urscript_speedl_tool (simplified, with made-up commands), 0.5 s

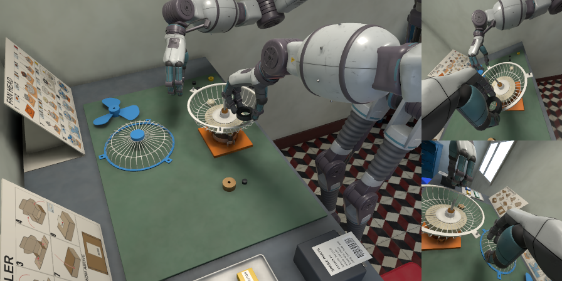R -122 685 1005, -2 98 -20, -18 -20 -96, 28, tips 21 34 153, 33 82 154, 9 83 154. L 87 636 814, 1 100 0, 75 0 -66, 41, tips 21 -27 153, 34 -89 154, 9 -89 154. Base. Camera 844, -1 68 73, 100 2 0

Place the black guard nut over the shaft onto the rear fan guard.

right: speedl(in_tool([0.000, 0.000, 0.000, 0.00, 0.00, 0.00]), a=5)
right: rq_move(194)
right: set_thumb([0.000, 0.000, 0.000])
right: set_index([0.000, 0.000, 0.000])
right: set_middle([0.000, 0.000, 0.000])
left: speedl(in_tool([0.048, -0.124, -0.019, 0.01, -0.01, -0.67]), a=5)
left: rq_move(198)
left: set_thumb([0.000, 0.000, 0.000])
left: set_index([0.000, 0.000, 0.000])
left: set_middle([0.000, 0.000, 0.000])
set_base([0.000, 0.000, 0.000])
